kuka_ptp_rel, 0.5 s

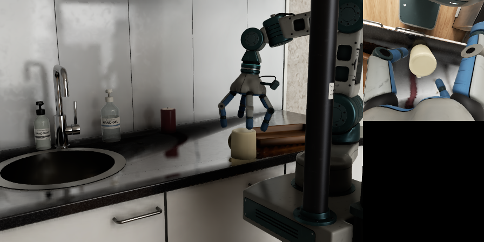R joints 63 -86 -12 122 -16 66 -18, 368 8 1003, 1 13 -99, 55 83 11, 103, tips 0 -61 157, 124 0 138, 0 61 158, -124 0 138. Torso joints 551. Camera -636 831 1286, 84 -50 -20, -51 -86 -2

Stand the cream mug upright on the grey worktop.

PTP_REL {A1 -2.43, A2 1.47, A3 4.77, A4 -0.87, A5 1.04, A6 1.45, A7 -16.42}
GRIP(103.6)
